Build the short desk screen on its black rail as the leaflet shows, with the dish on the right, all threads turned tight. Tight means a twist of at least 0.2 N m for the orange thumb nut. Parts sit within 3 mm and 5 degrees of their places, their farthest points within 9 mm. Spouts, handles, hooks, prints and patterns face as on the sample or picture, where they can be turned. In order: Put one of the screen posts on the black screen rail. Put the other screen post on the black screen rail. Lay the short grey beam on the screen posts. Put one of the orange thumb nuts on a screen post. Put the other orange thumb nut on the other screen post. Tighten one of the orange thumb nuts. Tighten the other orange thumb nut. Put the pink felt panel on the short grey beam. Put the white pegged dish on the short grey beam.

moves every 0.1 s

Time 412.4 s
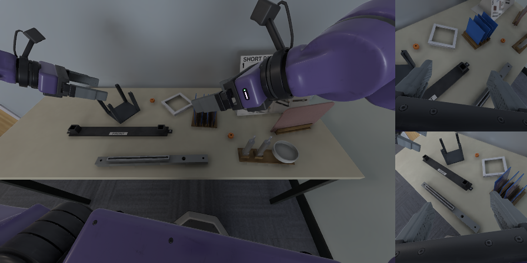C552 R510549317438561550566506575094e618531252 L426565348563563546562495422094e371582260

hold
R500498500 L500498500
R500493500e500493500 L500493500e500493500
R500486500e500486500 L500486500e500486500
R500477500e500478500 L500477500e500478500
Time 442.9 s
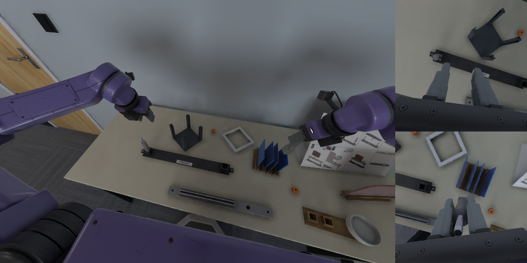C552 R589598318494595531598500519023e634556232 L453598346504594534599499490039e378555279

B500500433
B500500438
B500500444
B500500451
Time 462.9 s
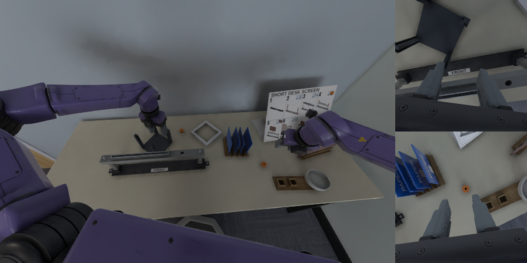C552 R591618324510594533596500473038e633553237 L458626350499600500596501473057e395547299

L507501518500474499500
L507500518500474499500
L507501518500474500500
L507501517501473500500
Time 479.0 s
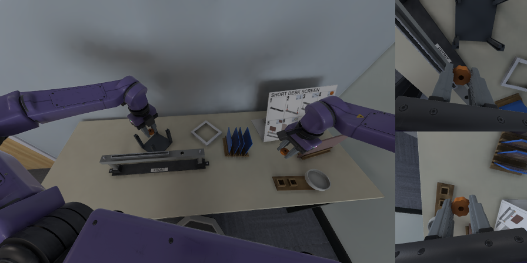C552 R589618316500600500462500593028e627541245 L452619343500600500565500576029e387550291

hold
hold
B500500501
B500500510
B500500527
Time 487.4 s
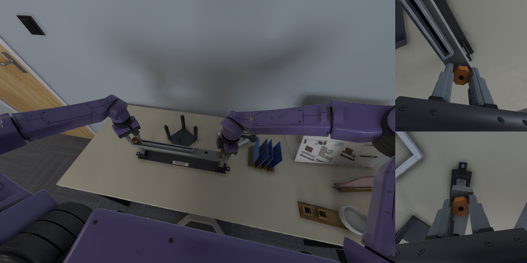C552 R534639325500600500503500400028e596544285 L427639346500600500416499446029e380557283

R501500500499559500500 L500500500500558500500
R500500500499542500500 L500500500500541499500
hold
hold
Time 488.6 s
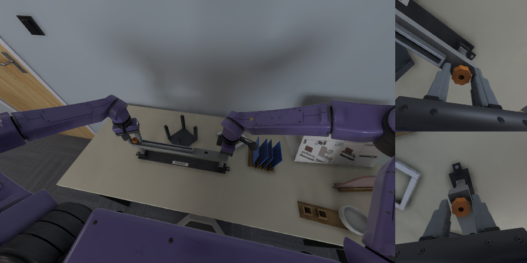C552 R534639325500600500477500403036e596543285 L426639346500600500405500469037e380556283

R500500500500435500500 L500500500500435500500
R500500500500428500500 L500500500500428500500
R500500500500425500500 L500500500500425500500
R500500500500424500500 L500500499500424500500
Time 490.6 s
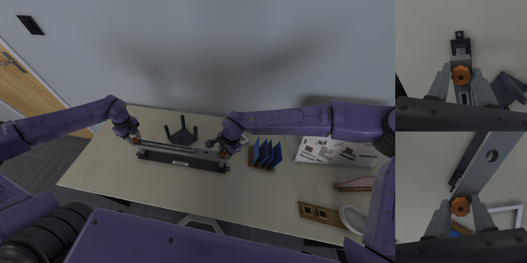C552 R534639325500600501441500581036e597544285 L426639346500600500538500593037e378563281

R500500500500424500500 L500500500500424500500
R501500500500423500500 L500500500500424500500
R501500500500424500500 L500500500500424500500
R500499499500429500500 L500500499500429500500
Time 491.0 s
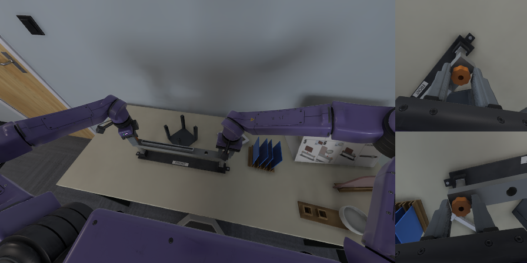C552 R535639325500600500401499513036e597544285 L426639346500600500459500591037e377564281

R500499499500437500500 L501499500500437500500
R500500500500456500500 L500500499500456500500
R500500500
L500500500500489500500
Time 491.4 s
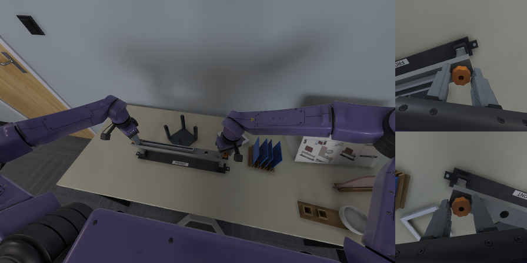C552 R535639325499600500406499467036e597544285 L426639346500600500423500563037e377565281

R500500500500496499482 L500499500500496500482
hold
hold
R500500500500500500500
R500500500500503500500 L501500500500503500500
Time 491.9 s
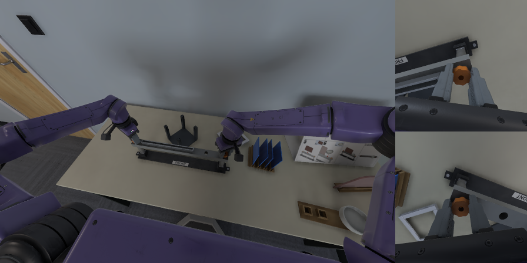C552 R534639325500600500406500465028e597544285 L427639346500600500421500562029e377565281

R500500500500517500500 L501500500500517500500
R500500500500535500500e498497500 L501500500500535500500
R500500500500553500500 L500500500500553500500
R501500500500565500500 L500500500500565500500
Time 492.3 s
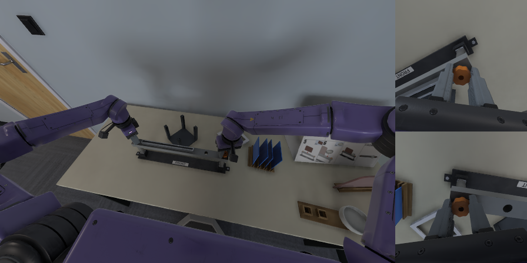C552 R534639325500600500400500492028e597544285 L427639346500600500441500581029e377565281

R501500500500572500500 L500500500500572500500
R501500500500575500500 L500500500500575500500
R500500500500576500500 L500500500500576500500
R500500500500577500500 L500500500500577500500
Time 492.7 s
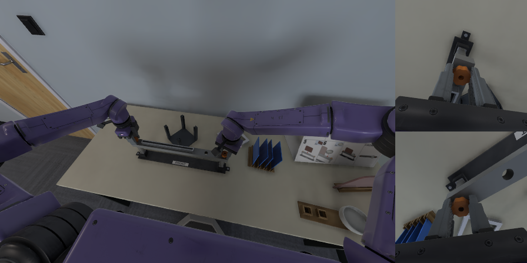C552 R535639325500600500423500564028e597544285 L427639346500600500515500599029e378564281

R500500500500577500500e498498500 L500500500500577500500
R500500500500577500500 L500500500500577500500
R500500500500577500500 L500500500500577500500
R500500500500577500500 L500500500500577500500e500500500
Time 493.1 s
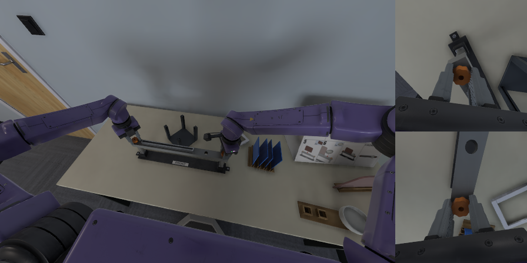C552 R535639325500600500494500600028e596544285 L426639346500600500582500557029e378563282

R500500500500577500500 L500500500500577500500
R500500500500576500500 L500500500500577500500
R500500500500576500500 L500500500500577500500
R500500500500577500500 L500500500500577500500
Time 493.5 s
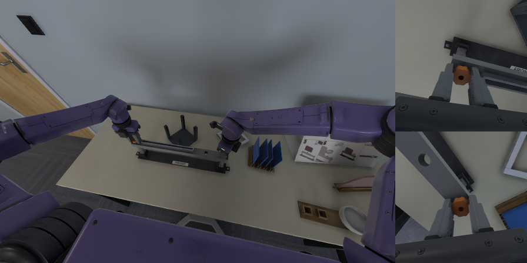C552 R534639325500600500568500573028e596544285 L426639346500600500598500479029e378562282

R500500500500577500500 L500500500500577500500
R500500500500577500500e498498500 L500500500500576500500
R500500500500577500500 L500500500500576500500
R500500500500577500500 L500500500500577500500
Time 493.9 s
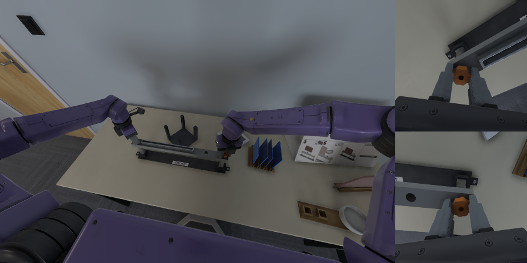C552 R534639325500600499600500500028e596544285 L426639346500600500552500415029e378561282

R500500500500577500500 L500500500500577500500
R500500500500577500500 L500500500500577500500
R500500500500577500500 L500500500500577500500
R500500500500577500500 L500500500500577500500
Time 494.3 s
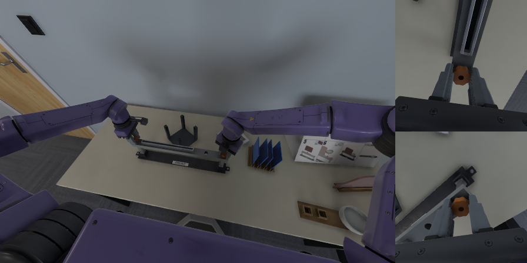C552 R534639325500600500568500427028e596544285 L426639346500600500473500404029e379559282

R500500500500576500500 L500500500500577500500
R500500500500575500500 L500500500500576500500
R500500500500571500500e498497500 L500500500500571500500
R500500500500563500500 L500500500500563500500
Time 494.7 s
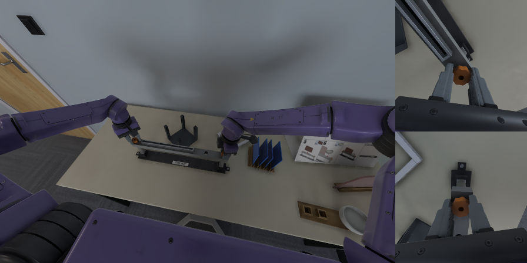C552 R534639325500600500496500400028e597544285 L427639346500600500412500452029e379557282

R500500500500544500500 L500500500500544500500
R500500500500525500500 L500500500500525500500
R500500500500511500500
hold
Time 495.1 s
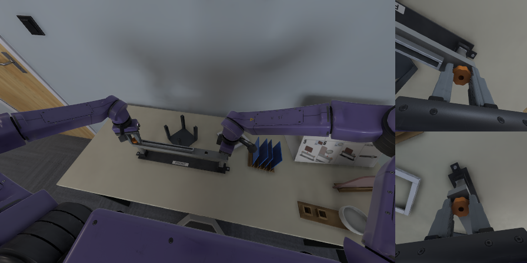C552 R534639325500600500459500409028e596543285 L426639346500600500401500488029e380556283

hold
hold
R500500500500500500510 L500499500500500500510
R500500500500500500508 L500499500500500500508
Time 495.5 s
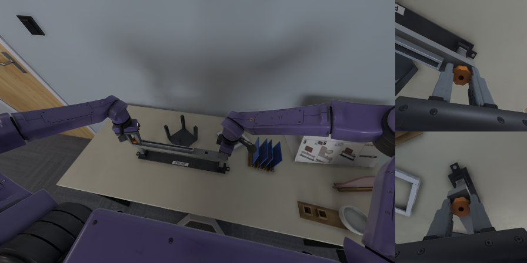C552 R534639325500600500458500409038e596543285 L426639346500600500401500489037e380556283

hold
hold
R500500500500497500500 L501500500500497500500
R500500500500483500500 L501500500500483500500
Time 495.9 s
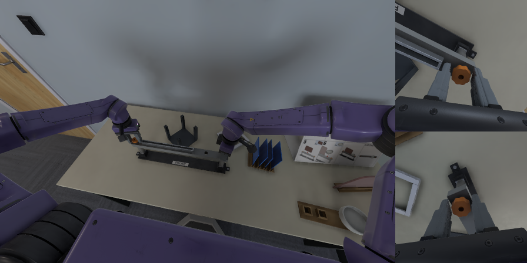C552 R534639325500600500458500409036e596543285 L426639346500600500401500489037e380556283

R500500500500466500500 L500500500500466500500
R500500500500447500500 L500500500500448500500
R501499500500435500500 L500500500500435500500
R501499500500428500500 L500500500500428500500
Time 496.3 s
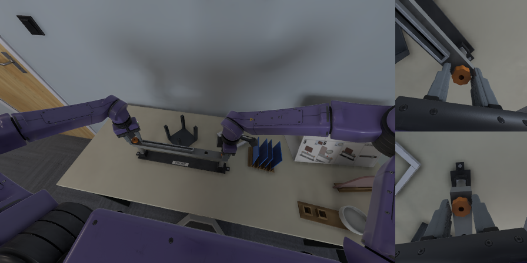C552 R534639325500600500502500400036e596544285 L427639346500600500415500447037e379557283

R501500500500425500500 L500500500500425500500
R500500500500424500500 L500500500500424500500
R500500499500424500500 L500500500500424500500
R500500499500424500500 L500500500500424500500
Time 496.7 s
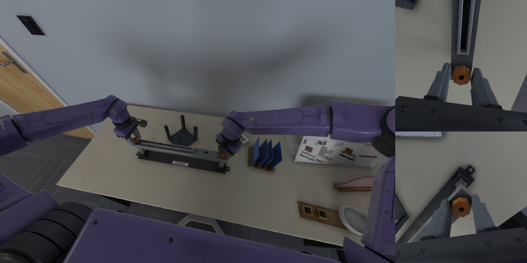C552 R535639325500600500573500431036e596544285 L427639346500600500479500402037e379559282

R500500499500423500500 L500500500501424500500
R500500500500423500500 L500500500501423500500
R500500500500423500500 L500500499500423500500
R500500500500423500500e498499500 L500500499500423500500
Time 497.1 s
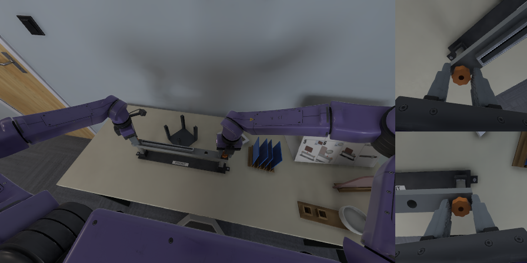C552 R535639325500600500600500506036e597544286 L427639346500600500557500418037e378560282

R500500500500424500500 L500500500500423500500
R500500500500424500500 L500500500500423500500
R500500500500424500500 L500500500500423500500
R500500500500423500500 L500500499500424500500
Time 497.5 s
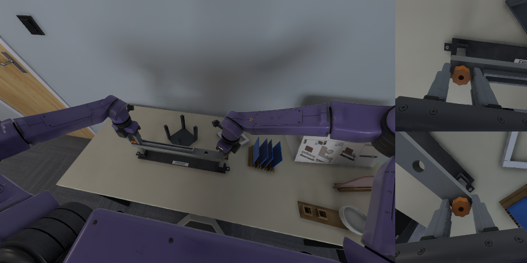C552 R535639325501600500564500576036e596544285 L426639346500600500599500485037e378562282

R500500500500423500500 L500499500500424500500
R500500500500423500500 L500500500500424500500
R500500500500423500500 L500500500500423500500
R500500500500423500500 L501500500500423500500
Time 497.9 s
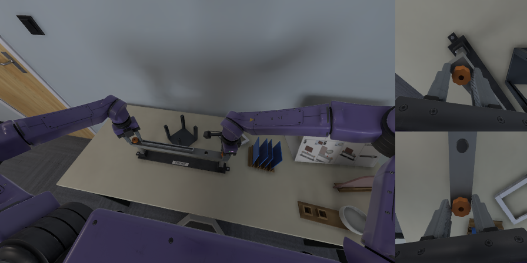C552 R534639325500600501488500599036e597544285 L426639346500600500579500561037e378563281

R500500500500423500500e498498500 L501500500500423500500
R500500500499424500500 L501500500500423500500
R501499500500424500500 L500500500500423500500
R501499500500424500500 L500500500500424500500
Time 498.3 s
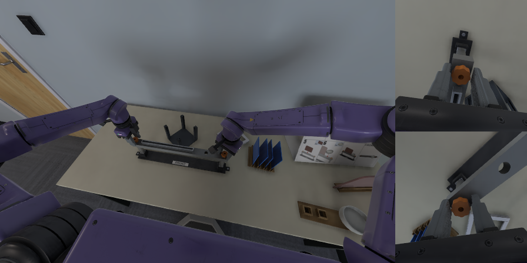C552 R534639325500600500420500560036e596544285 L427639346500600500509500600037e377564281

R500499500500424500500 L500500500500425500500
R500500500500429500500 L500499500500429500500
R500500500500437500500 L500499500500437500500
R500500500500456500500 L500500499500456500500
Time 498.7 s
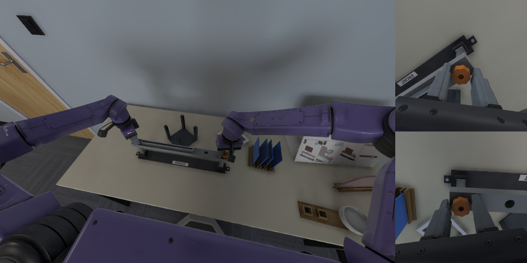C552 R534639325499600500401500487036e597544285 L427639346500600500438500578037e377565281

L500500499500475500500
hold
R500500500500496500482 L500500500500496500482
hold
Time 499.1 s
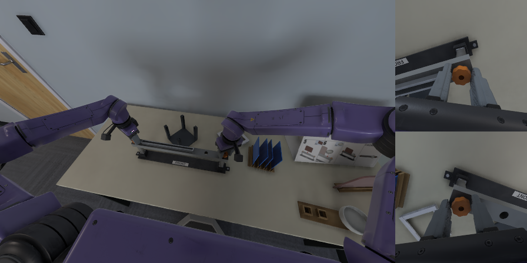C552 R534639325499600500406500466036e597544285 L427639346500600500422500563029e377565281

hold
hold
hold
hold
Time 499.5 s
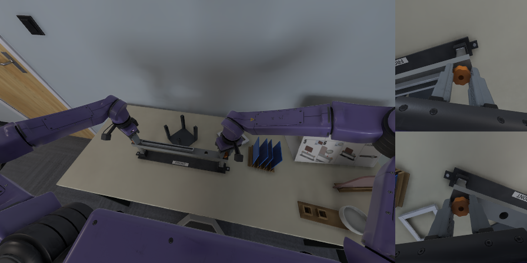C552 R534639325499600500406500466028e597544285 L427639346500600500422500562029e377565281

R500500500500503500500 L500500500500503500500
R500500500500517500500 L500500500500517500500
R500500500500535500500 L500500500500535500500
R500500500500553500500 L500500500500553500500
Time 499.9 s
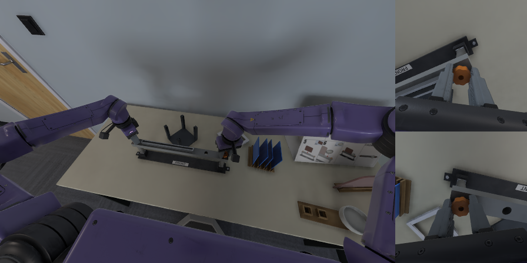C552 R534639325500600500401500485028e597544285 L427639346500600500436500577029e377565281

R500500500500565500500e498498500 L500500500500565500500
R500500500500572500500 L500500500500572500500
R500500500500575500500 L500500500500575500500
R500500500500576500500 L500500500500576500500
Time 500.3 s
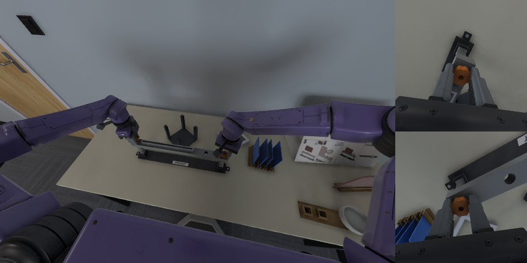C552 R534639325500600500418500557028e596544285 L426639346500600500506500600029e377564281

R500500500500576500500 L500500500500576500500
R500500500500576500500 L500500500500577500500
R500500500500577500500e499499500 L500500500500577500500
R500500500500577500500 L500500500500577500500
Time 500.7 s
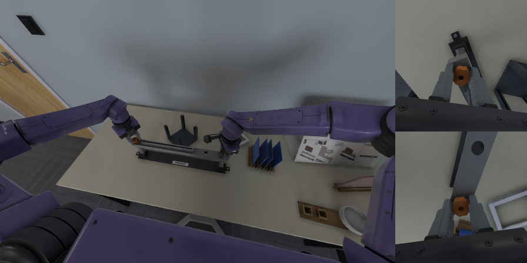C552 R534639325501600500484500599028e596544286 L426639346500600500577500564029e378563281

R500500499500577500500 L500500500500577500500
R500500499501577500500 L500500500500577500500
R500500500501577500500 L500500500500577500500
R500500500500577500500 L500500500500577500500
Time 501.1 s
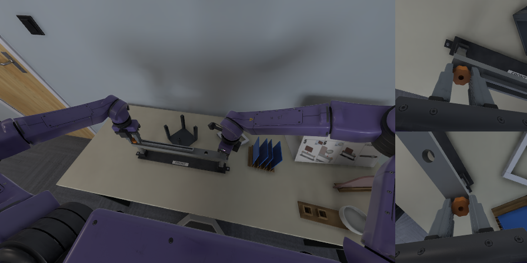C552 R534639325501600500561500579028e596544286 L426639346500600500599500488029e378562282

R500500500500577500500e500499500 L500500500500576500500
R500500500500576500500 L500500500500576500500e500499500
R500500500501576500500 L500500500500577500500
R500500500501576500500 L500500500500577500500
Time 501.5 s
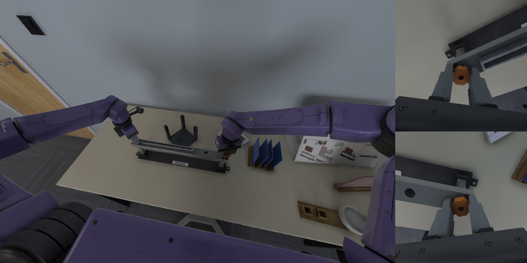C552 R534639325500600499599500510028e596544286 L427639346500600500560500420029e378561282

R500500500500577500500 L500500500500577500500
R500500500500577500500 L500500500500577500500
R500500500500577500500e498498500 L500500500500577500500
R500500500500577500500 L500500500500577500500
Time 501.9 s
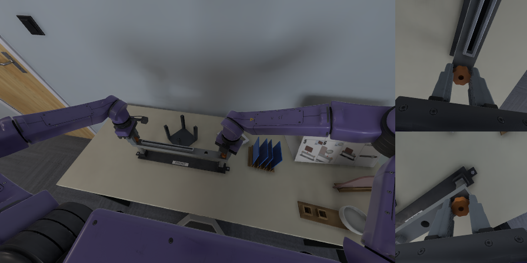C552 R534639325500600499576500434028e597544285 L426639346500600500482500402029e379560282

R500500500500577500500 L500500500500576500500
R500500500500577500500 L500500500500577500500
R501500500500576500500 L500500500500576500500
R501500500500571500500 L500500500500571500500
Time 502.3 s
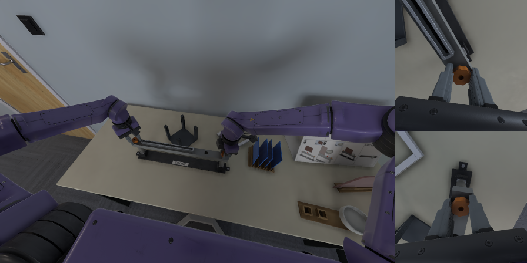C552 R534639325499600500504500400028e597544285 L427639346500600500417500445029e379558282

R500500500500563500500 L500500500500563500500
R500500500500544499500 L500500500500544500500
hold
hold
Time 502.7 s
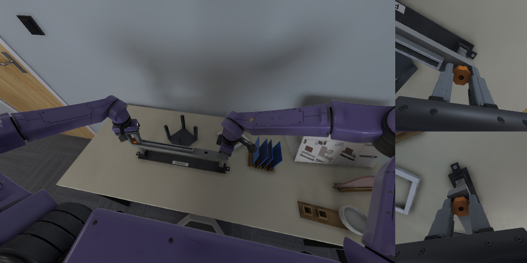C552 R534639325500600500459500409028e597544285 L427639346500600500401500488029e380556283

R501500500500504500500 L500500500500504500500
hold
hold
hold
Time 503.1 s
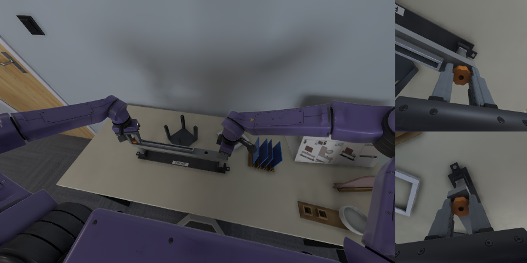C552 R534639325499600500457500410028e597544285 L427639346500600500400500490029e380556283

R500500500500500499510 L500500500500500500510
R500500500500500499508 L500500500500500500508
hold
hold
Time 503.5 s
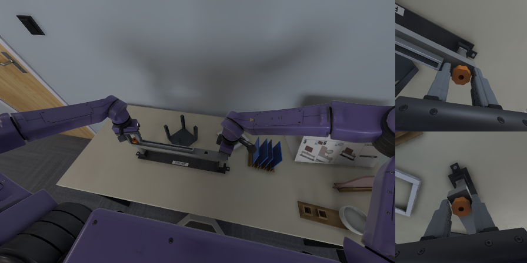C552 R534639325500600500457500410036e596544285 L426639346500600500400500490037e380556283

R500500500500497500500 L501500500500497500500
R500500500500483500500 L501500500500483500500
R500500500500465500500 L501500500500465500500
R500500500500447500500 L500499500500447500500
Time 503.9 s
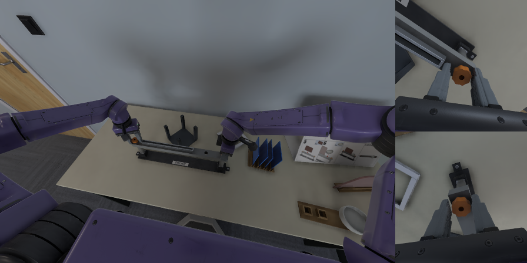C552 R534639325500600500477500403036e596544285 L427639346500600500405500470037e380556283

R500500500500435500500 L500499500500435500500
R500500500500429500500 L500499500500428500500
R501500500500425500500e500498499 L500500500500425500500
R501500500500424500500 L500500500500424500500
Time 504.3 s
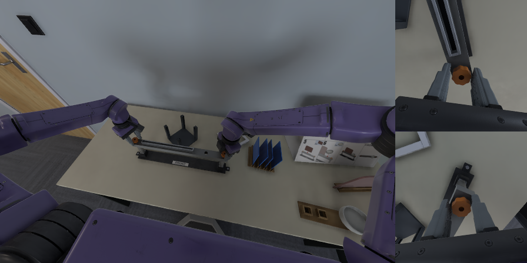C552 R534639325500600500549500413036e597544285 L427639346500600500450500413037e379558282

R501500500500423500500 L500500500500424500500
R500500499500423500500 L500500499500424500500
R500500500500423500500 L500500500500424500500
R500500500500424500500 L500500500500423500500
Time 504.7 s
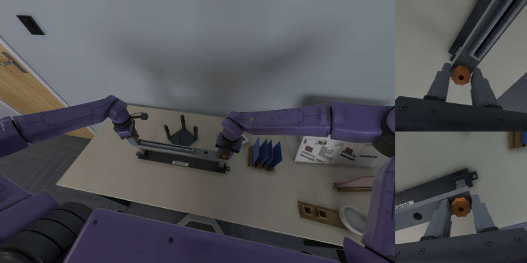C552 R535639325500600500597500476036e597544285 L427639346500600500528500404037e379560282

R500500500500424500500 L500500500500423500500
R500500500500424500500 L500500500500423500500
R500500500500423500500 L500500500500423500500
R500500500500423500500 L500500500500423500500
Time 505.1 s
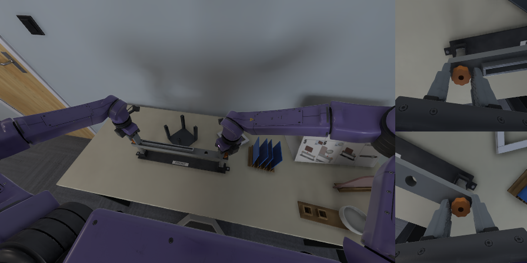C552 R535639325500600500584500554036e597544285 L427639347500600500589500455037e378561282

R500500500500423500500 L500500499500423500500
R500500500500423500500e498497500 L500500499500424500500
R500500500500423500500 L500500500500424500500
R500499499500423500500 L500500500500424501500
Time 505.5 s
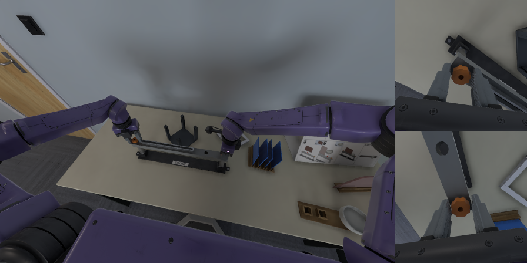C552 R535640325500600500519500598036e596544286 L426639346500600500594500534037e378563281

R500499499500424500500 L500500500500423500500
R500499500500424500500 L500499500500423500500
R500500500500424500500 L501500499500423500500
R500500500500423500500 L500500500500423500500
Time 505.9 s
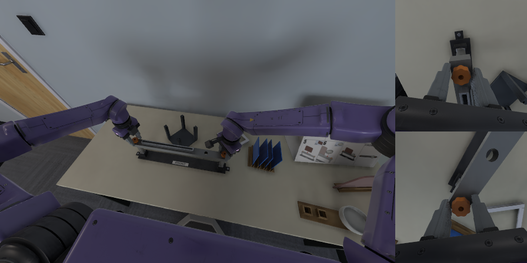C552 R534639325500600500442500581036e596544285 L427639346500600500539500592037e377564281

R500500500500423500500 L500500500500423500500
R500500500500423500500 L500500500500424500500
R500500500500424500500 L500500500500425500500
R500500500500429500500 L500500500500429500500
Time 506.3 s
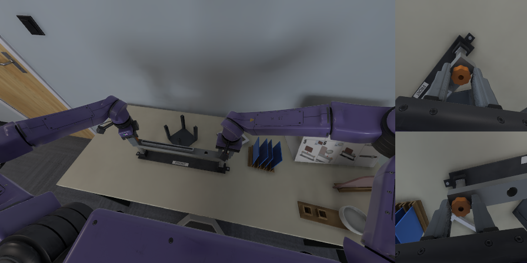C552 R534639325500600500401500513036e597544285 L427639346500600500461500592037e377565281

R501500500500438500500 L500500500500437500500
R501500500500456500500 L500500500500456500500
L500500500500475500500
R500500500
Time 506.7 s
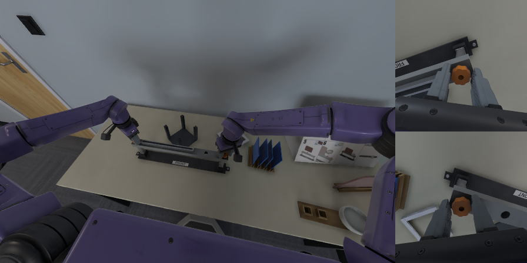C552 R535639325500600500405500468036e597545285 L426640346500600500424500565037e377565281

R500500500500496500482 L500499500500496500482
hold
hold
hold
R500500500500503500500 L501500499500503500500
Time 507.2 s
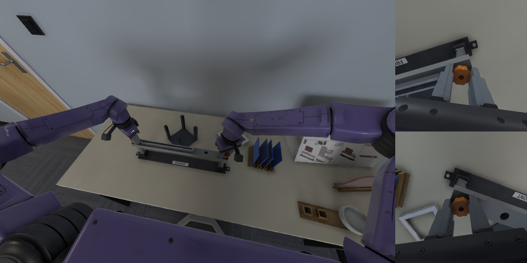C552 R535639325500600500406500466028e597545285 L426639346500600500422500563029e377565281

R500500500500517500500 L501500499500517500500
R500500500500535500500e497497500 L501500499500535500500
R500500500500553500500 L500500500499553499500
R500500500500565500500 L500500500499565499500
